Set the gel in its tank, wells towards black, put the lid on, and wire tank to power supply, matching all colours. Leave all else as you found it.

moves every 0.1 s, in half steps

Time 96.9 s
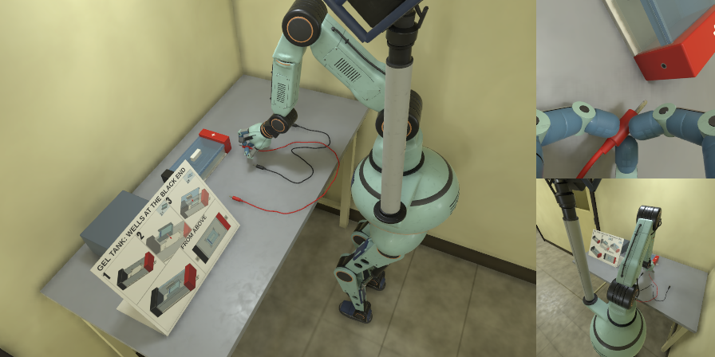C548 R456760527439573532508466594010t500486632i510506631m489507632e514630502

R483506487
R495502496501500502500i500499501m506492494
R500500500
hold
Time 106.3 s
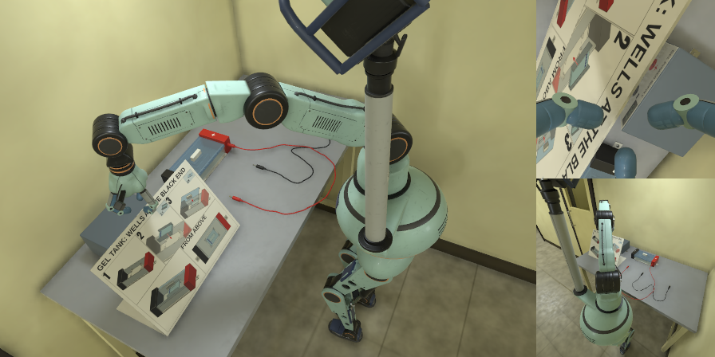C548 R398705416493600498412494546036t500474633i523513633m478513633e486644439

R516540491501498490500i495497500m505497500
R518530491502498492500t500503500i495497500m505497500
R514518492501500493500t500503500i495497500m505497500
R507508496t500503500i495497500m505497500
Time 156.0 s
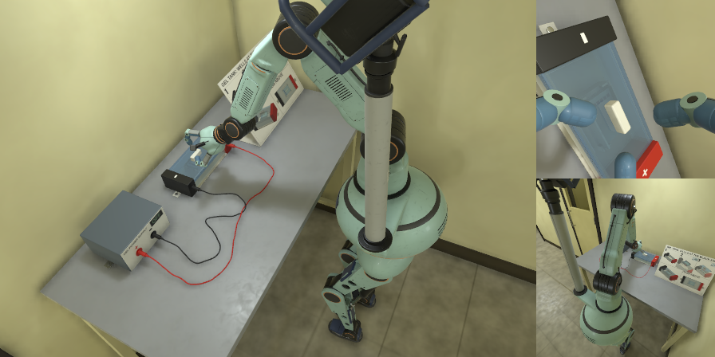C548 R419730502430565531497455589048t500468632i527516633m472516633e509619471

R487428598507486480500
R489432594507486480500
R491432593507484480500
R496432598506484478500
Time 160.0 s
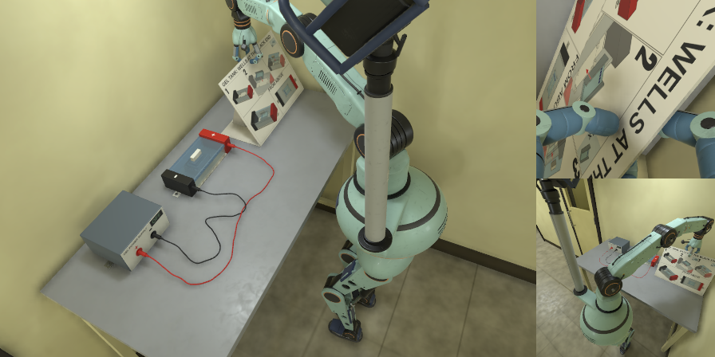C548 R464712595500600501412500547006t500485633i507505634m493505634e514652524

Rt500504497i495496495m505496495
hold
Rt500505498
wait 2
R507494496
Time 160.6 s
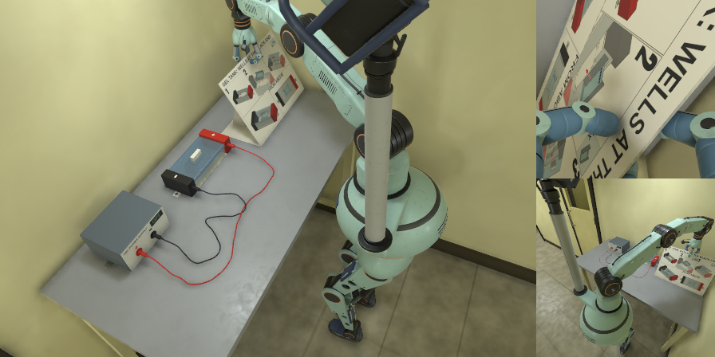C548 R464712595500600501412500547005t500486633i507505633m493505633e514652524

R516488491
R528480485
R537476480
R540474476
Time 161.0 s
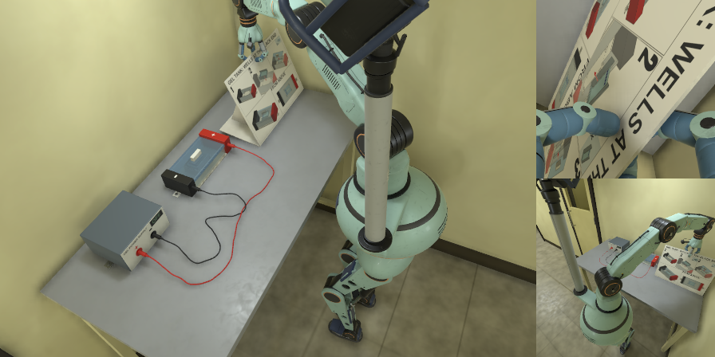C548 R470708592500600501412500547004t500486633i507504633m493505633e518642520

R541476475
R539480479t500505497i494497496m506496496
R533480485t500505497i494496495
R523476488t500505497i493496495m507496495
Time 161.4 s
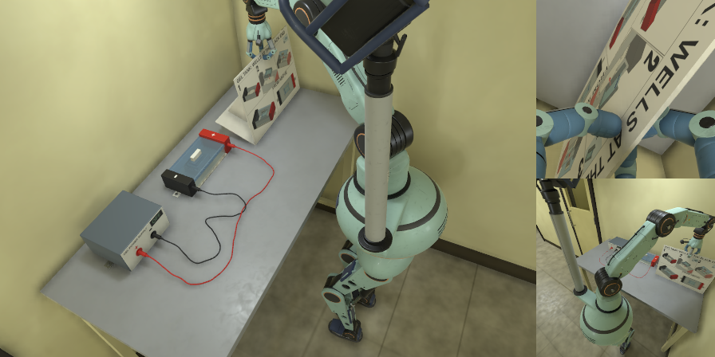C548 R478704588500600501412499547002t500488633i507503633m493504633e524632515

R515470490t500506496i492496494m508496494
R507472487499498498500i491496494m509495494
R500476484t500507496i490495493m509495493
R495474478500498500500t500507495i490495492m510494492
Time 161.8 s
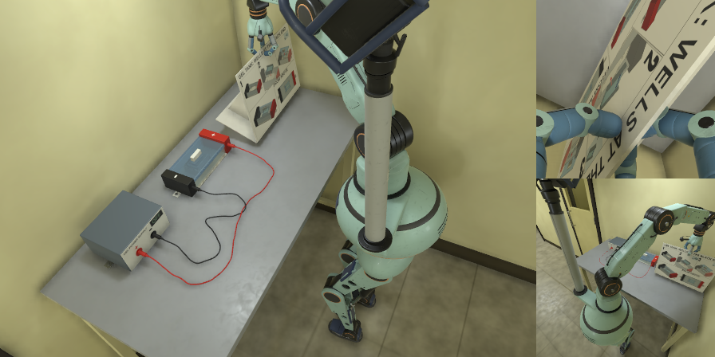C548 R479698584500600501411500546001t500488633i506503633m494503632e525628512

R492468473500496500500t500508494i489495491m511494491
R489464463t500509494i489494491
R487462455500498500500
R481464444500498500500
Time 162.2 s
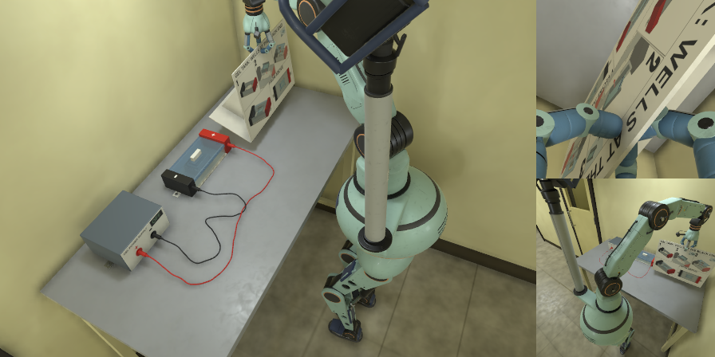C548 R477691576500600501410500544001t500488632i506503632m494503632e526623506

R474466435
R467470427497498499500
R464474420
R463480415500498500500
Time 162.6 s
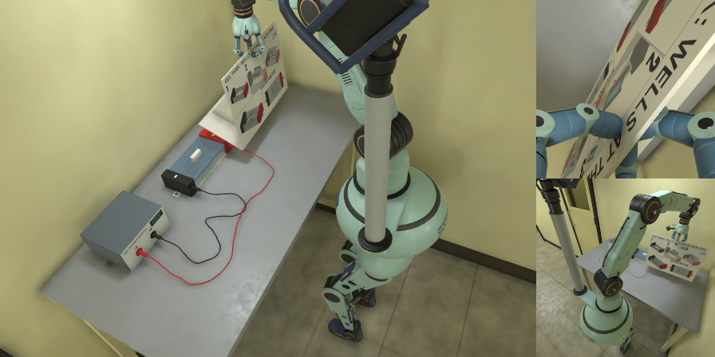C548 R469685559501600501410500543000t500489632i506503632m495504632e527617496

R462484413
R462486413
R463488415
R462490413
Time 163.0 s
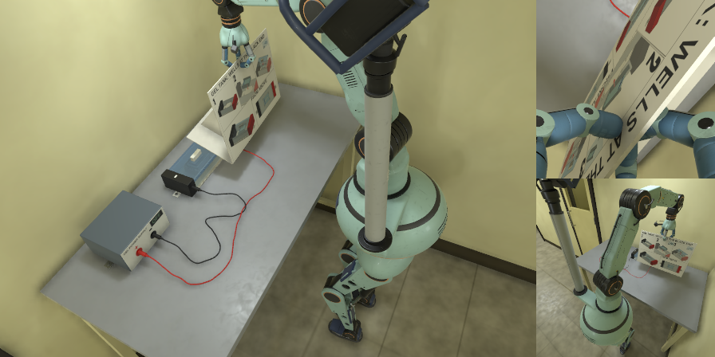C548 R461683539501600501410500543000t500489632i506503632m495504632e527612486

R464492413
R465494410
R465496410
R467496409
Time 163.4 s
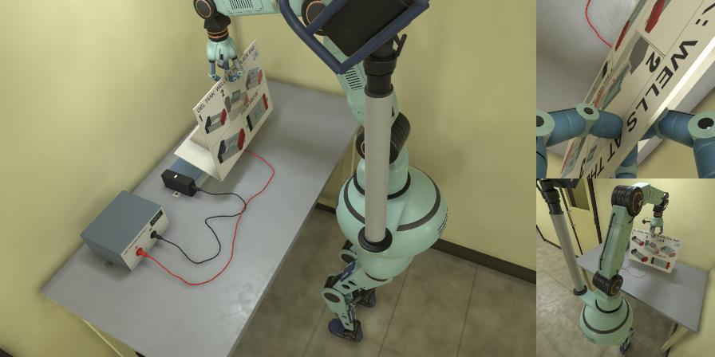C548 R453682520501600501410500543000t500489632i506503632m495504632e528610478

R469496412
R469498410
R469500410
R472500410
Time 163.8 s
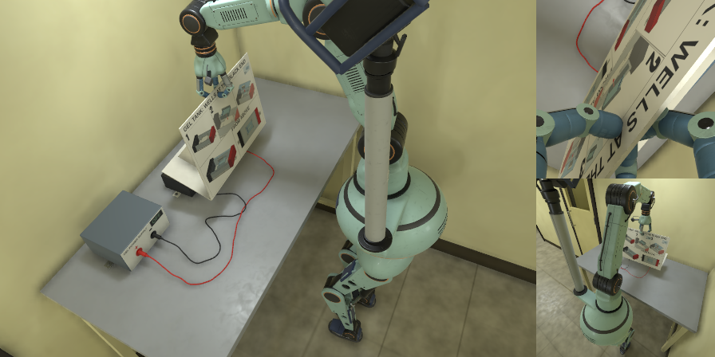C548 R446682499501600501410500543000t500489632i506503632m495504632e527609472

R475500416
R486500449
R496500484
hold
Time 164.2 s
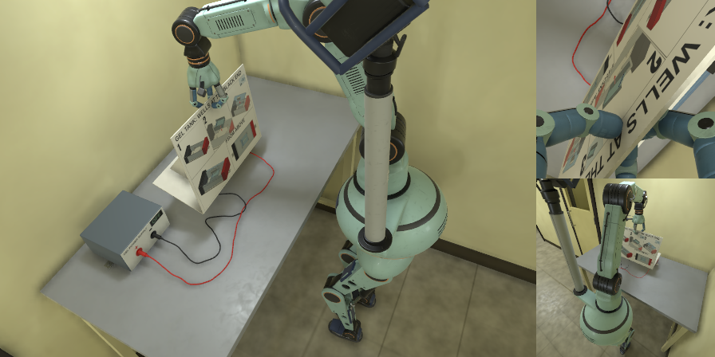C548 R444682490501600500410500543000t500489632i506503632m495504632e526609468

hold
R500498500
hold
R493498479
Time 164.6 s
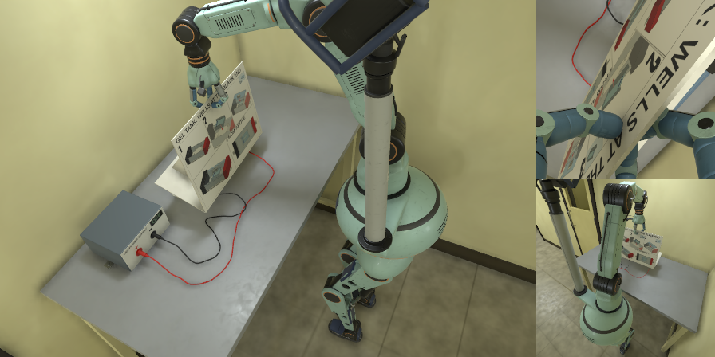C548 R444682490501600500410500543000t500489632i506503632m495504632e526609469

R483500443
R477504415
R477504406
R477504408
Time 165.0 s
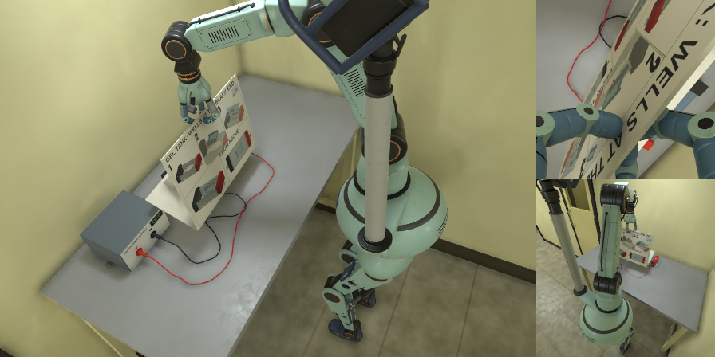C548 R439683472501600500410500543000t500489632i506504632m495504632e524609464

R478506409
R479508407
R479508407
R481508406499502503500
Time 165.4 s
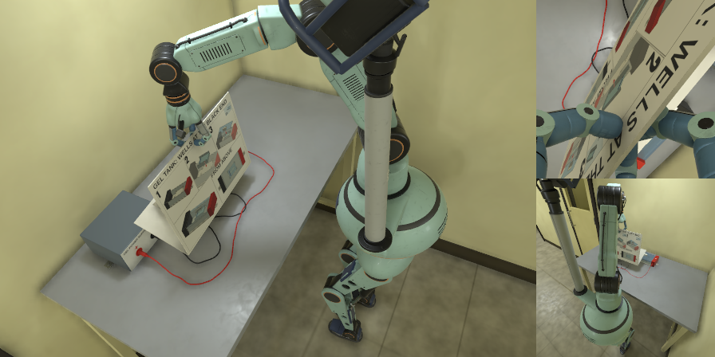C548 R434685451501600500410500543000t500489632i506504632m495504632e520611458

R482510407
R482514407
R484518407
R485518408500502500500
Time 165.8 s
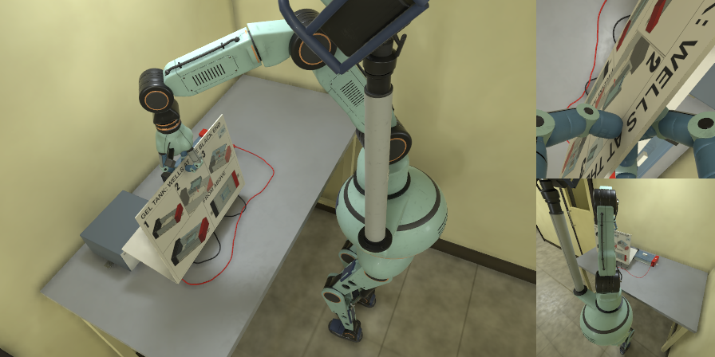C548 R431688433500600500410500544000t500489632i506503632m495504632e514614451

R485520413
R486522423
R486524432
R488524440
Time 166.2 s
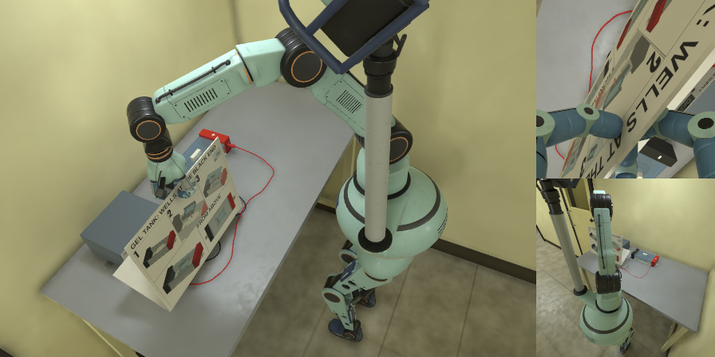C548 R427694414500600501410500545000t500489632i506504632m495504632e508620443

R490522448
R491522455498502501500
R492522464
R493518470
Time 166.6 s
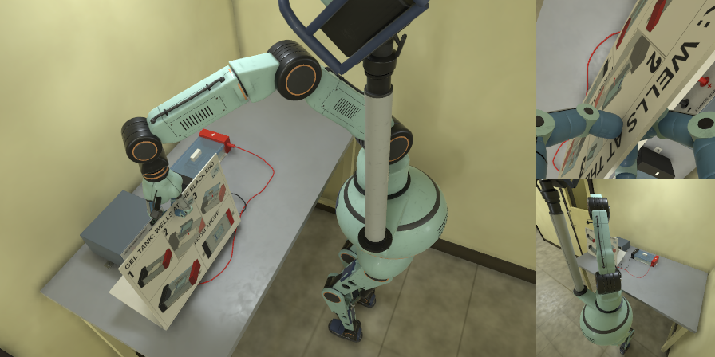C548 R425699404500600500411500545000t500489632i506504632m495504632e504624438

R497514477
R496512488
R491514500
R482514509
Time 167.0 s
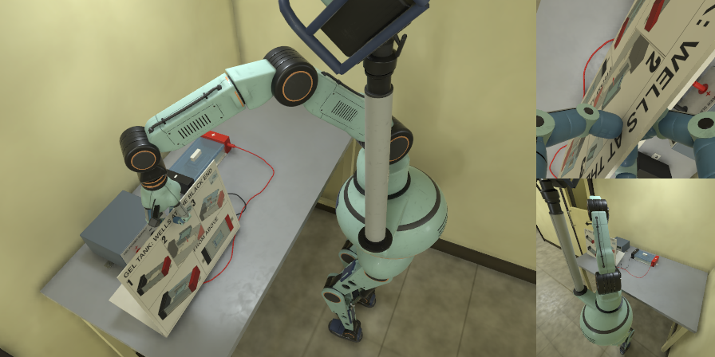C548 R423702402500600500411500545000t500489632i506504632m495504632e502626436

R474514514
R467518518
R461518521
R460522522t500508495
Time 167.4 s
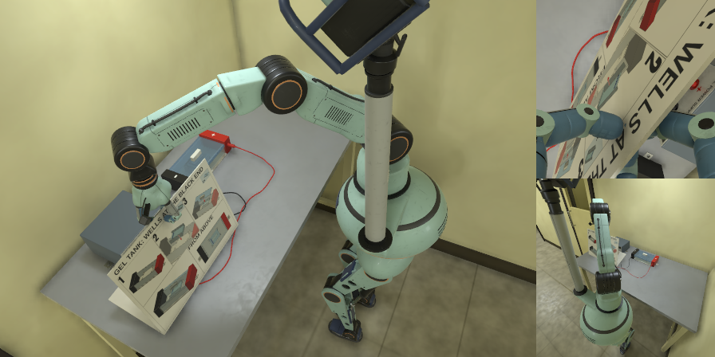C548 R416705406500600499411500546001t500489632i506504633m495505632e497631437

R460528522
R465532519
R468534517
R477530512
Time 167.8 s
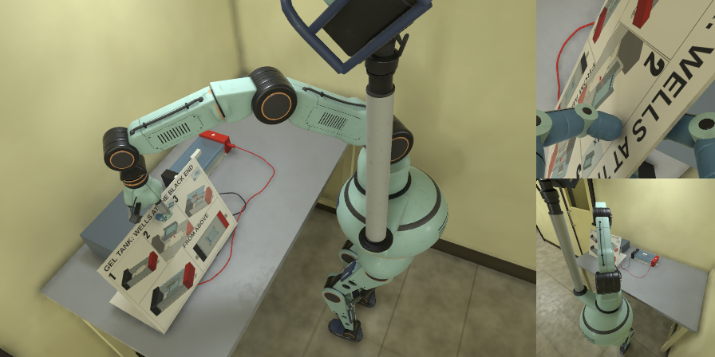C548 R409708410500600499411501545001t500488630i506504632m495505632e490639437

R484526509
Rt500508498
hold
R489524506
R493518504
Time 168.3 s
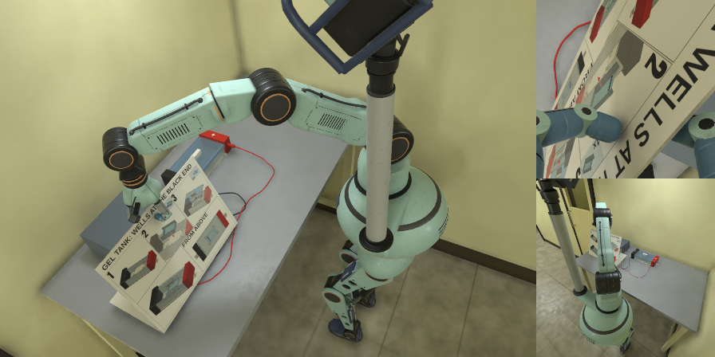C548 R409708410500600499411500545001t500488628i506504632m494504632e490640437

R498510501
R505502497
R514494492
R525486487
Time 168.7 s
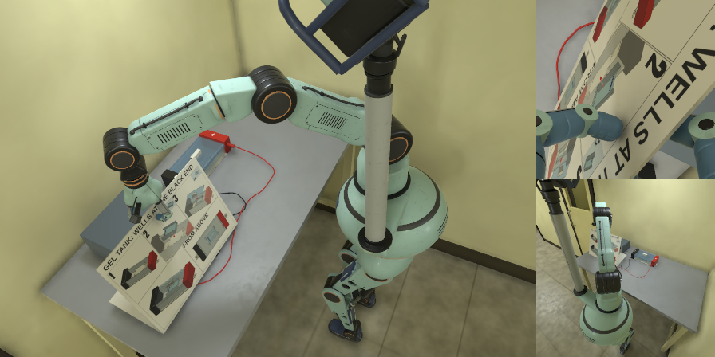C548 R410708409500600500411501546001t500489630i505505633m494505633e491637437

R532478483m511492491
R535478481
R537482480
R533486482t500507496
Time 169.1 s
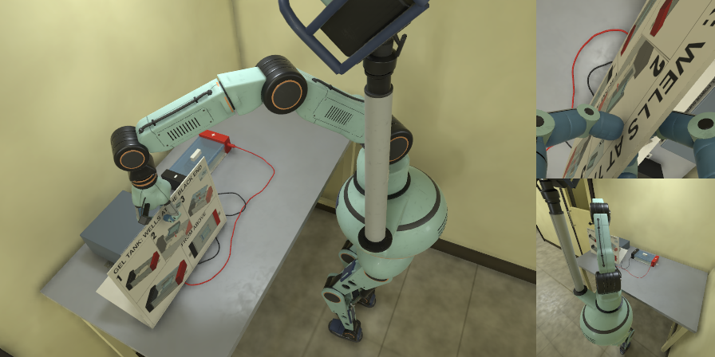C548 R418704405500600500411500545000t500489631i506504633m495504633e498630436

R528490485
R523494488500500500500
R519496492
R512496496
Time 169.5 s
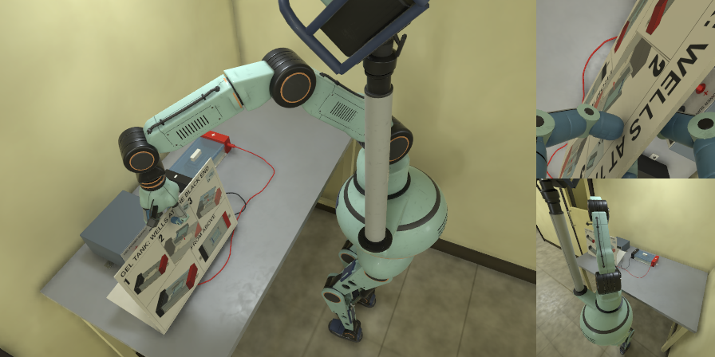C548 R423703402500600500411500545000t500489631i506504633m495504633e501627436

hold
hold
R500500500
hold
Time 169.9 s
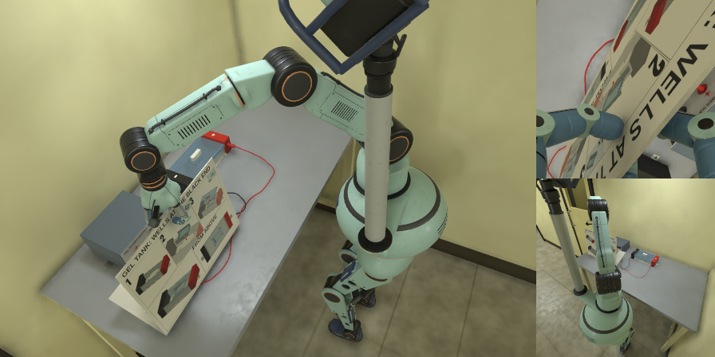C548 R423703402500600500411500545000t500489631i506504633m495504633e502626436

R505500497
R512500493
R518500491
R521502489
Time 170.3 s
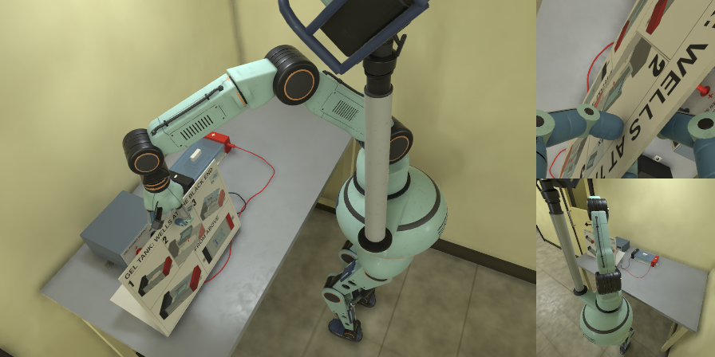C548 R426703401500600500411500545000t500489631i506504633m495504633e503625436

R519504490
R514506492
R507508496
R502508499
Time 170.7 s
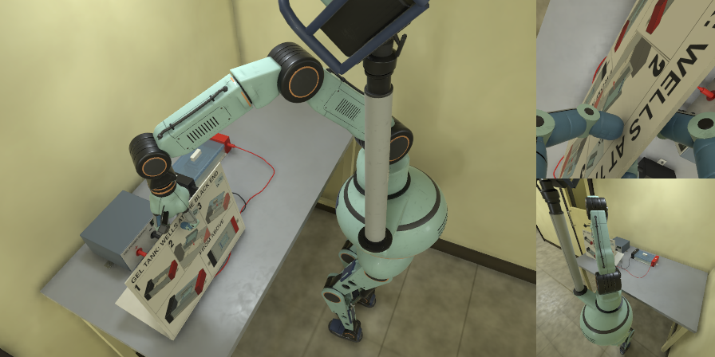C548 R429705399500600500411500545000t500489631i506504633m495504633e505624436

R493506504
R483504511
R475506516
R470510516
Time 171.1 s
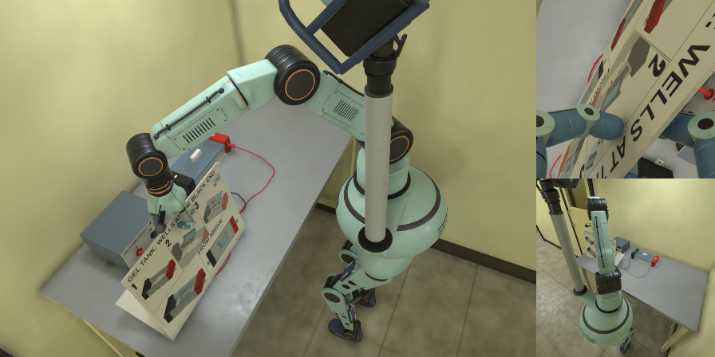C548 R425706401500600500411500545000t500489631i506504633m495504633e503626436

R467512518
R467514518
R468516517
R476516515
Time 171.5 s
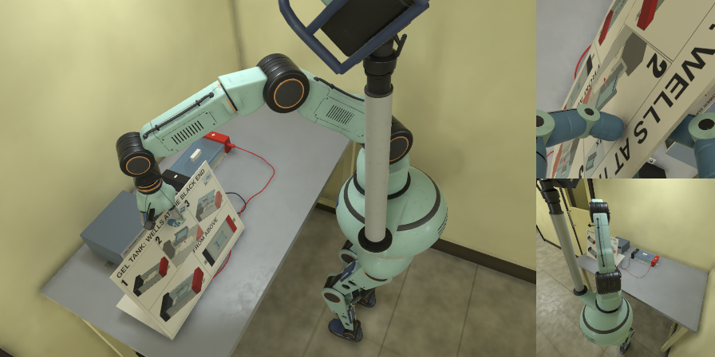C548 R418708405500600499411500545001t500490631i506505633m495505633e497631436

R482514512
R486514508
R491512505
hold
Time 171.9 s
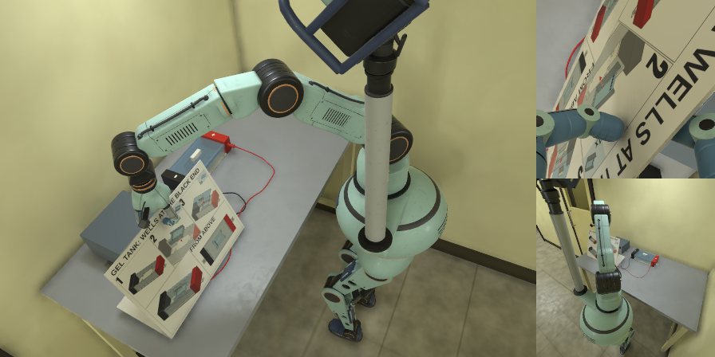C548 R414709407500600499411500546001t500490630i506506633m495506633e495634437

hold
hold
R502502499
R500498500
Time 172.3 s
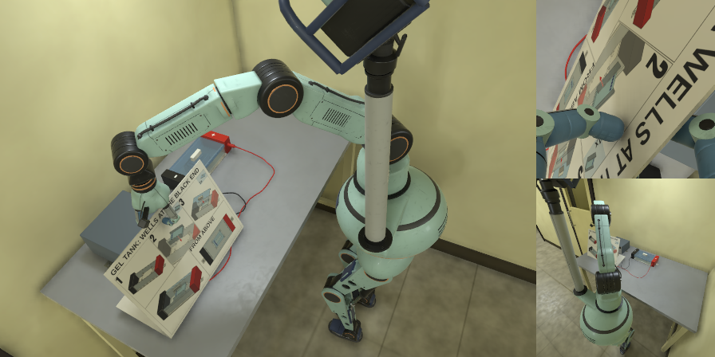C548 R414709407500600500411500546001t500490630i506506633m495506633e495634437

R500496500
R498492501
hold
hold
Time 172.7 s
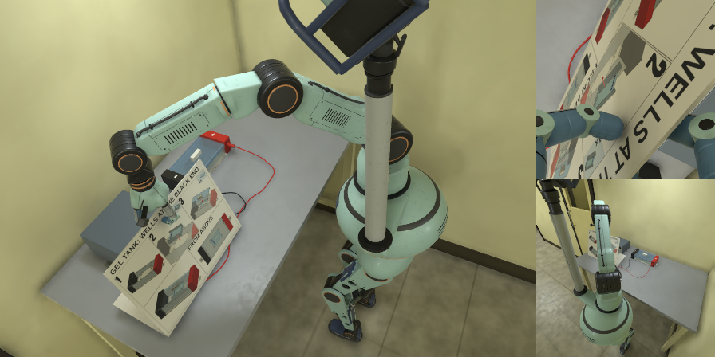C548 R414708407500600500411500545001t500489631i506505634m495505633e494634437

hold
R498500501t500505498i492493492m507493493
R495502503t500493502i505501499m495501499
R491504505t500481505i519509503m480509503
R491504505t500480505i524513504m475513504
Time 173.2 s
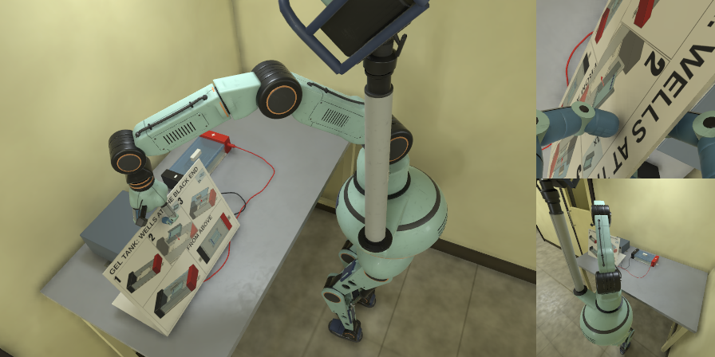C548 R413708408500600500411500545014t500481633i511507634m489507633e494635437

R493504504t500483503
R493504504i510506501
R493502504i504502500m496502500
R493500504t500499500
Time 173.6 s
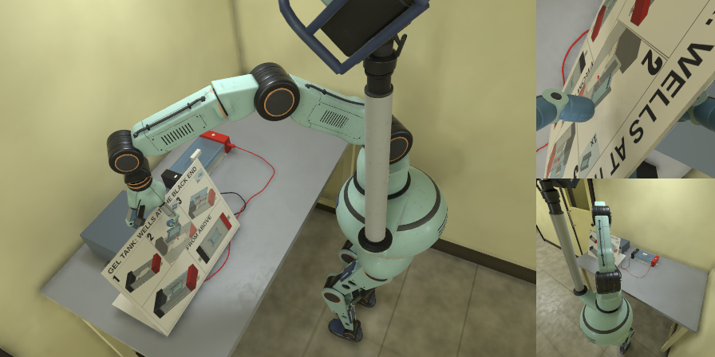C548 R411709408500600500411500545054t500465636i530518637m470518637e493636437

R495498503
R495496503
R491490505
R488486507
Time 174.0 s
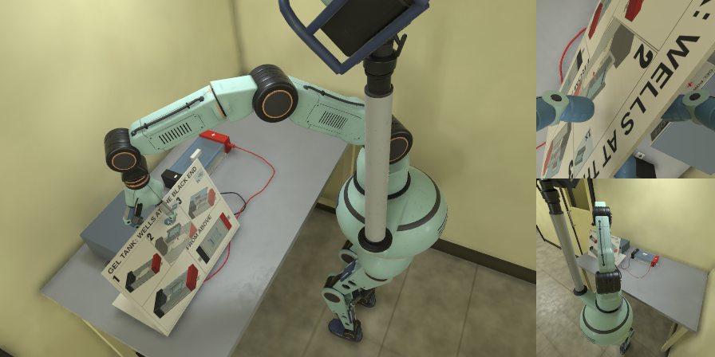C548 R410708409500600500411500545055t500465636i531518637m469518637e491637437

R486480508
R486472508
R488464507
R491458505
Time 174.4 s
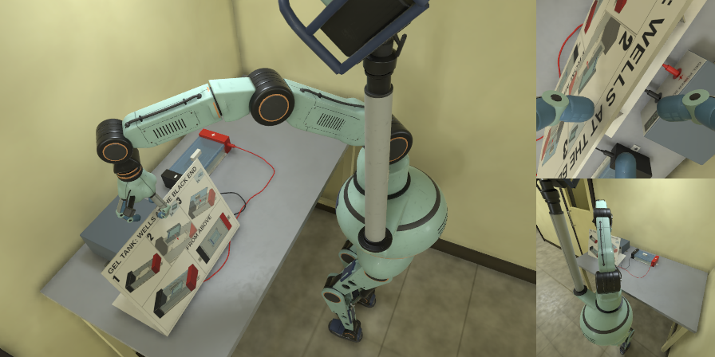C548 R407702411500600500411500545055t500465636i531518637m469518637e490640437

R495456503
R498454501499500503500
R502450499498500505500
R504444498499500507500
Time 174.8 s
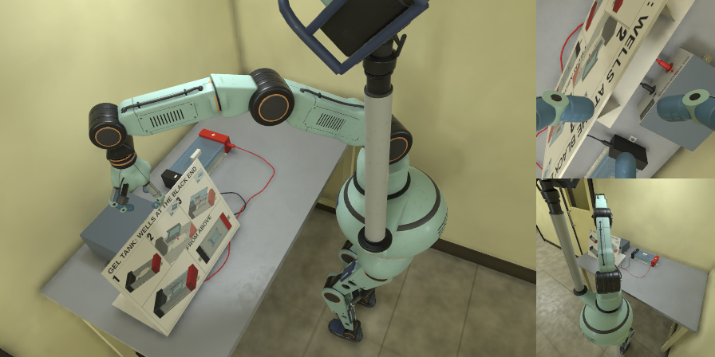C548 R406691411498600499411498545055t500465636i531518637m469518637e490639437

R502450499499500507500
R502460499498500505500
R502476499497500504500
hold
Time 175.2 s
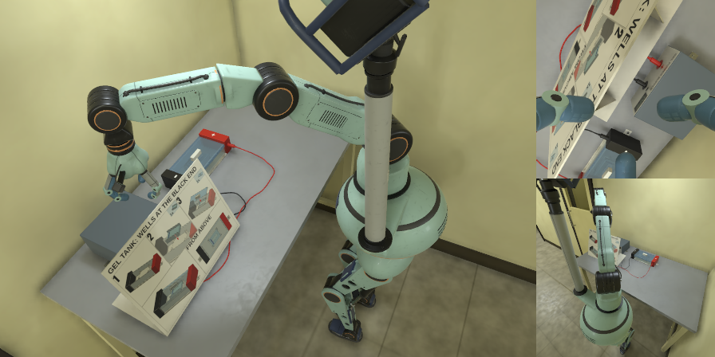C548 R407682411493600498411495545055t500465636i531518637m469518637e492636438

hold
hold
hold
hold
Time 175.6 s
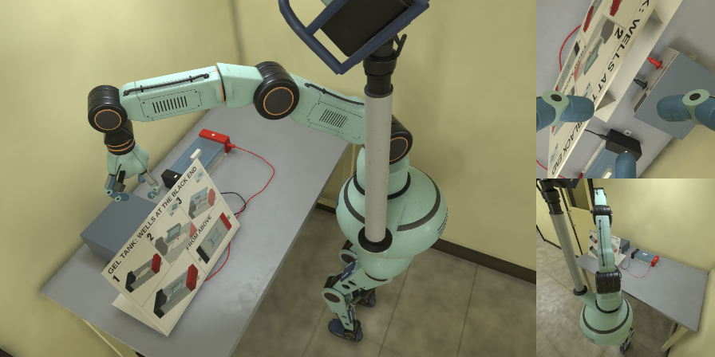C548 R407682411493600498411495545055t500465636i531518637m469518637e492636438

hold
hold
hold
hold
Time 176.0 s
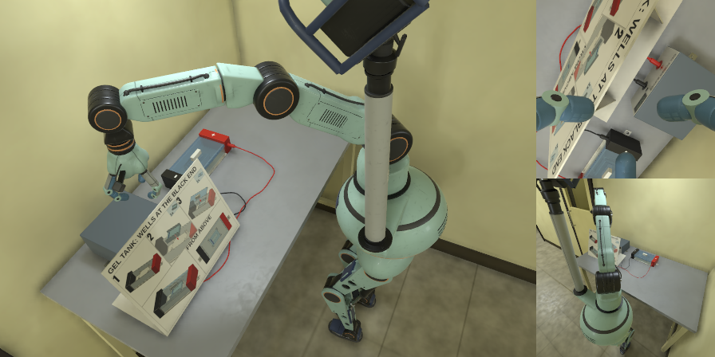C548 R407682411493600498411495545055t500465636i531518637m469518637e492636438

done
